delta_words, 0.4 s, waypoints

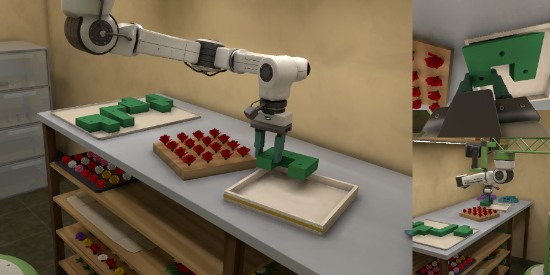R 183 408 1037, 0 100 0, 81 0 -58, 44. Base. Camera 484, 1 33 94, 100 -4 0

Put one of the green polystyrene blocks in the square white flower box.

R right 1 down 4 near 1 tipaway 0 close 3 B500500500
